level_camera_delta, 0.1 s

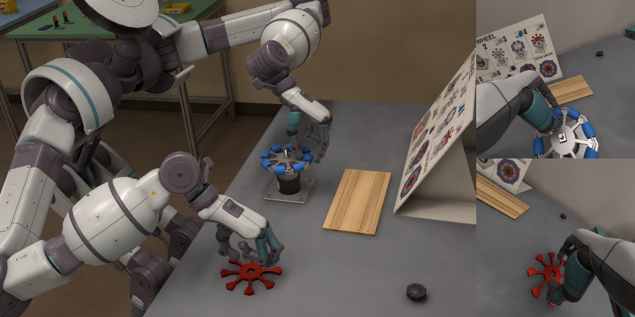R -72 783 900, 1 100 -1, 90 -2 -44, 35, tips 23 20 140, 23 96 141, 8 55 93. L 86 703 1181, -13 97 -22, -96 -7 28, 13, tips 21 -35 153, 23 -81 155, 9 -56 79. Camera 815, -6 50 86, 99 13 0

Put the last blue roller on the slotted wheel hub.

R500500500500500500499t500500500i500500500m500500500 L500496500500500500503t500502500i500500500m500501501
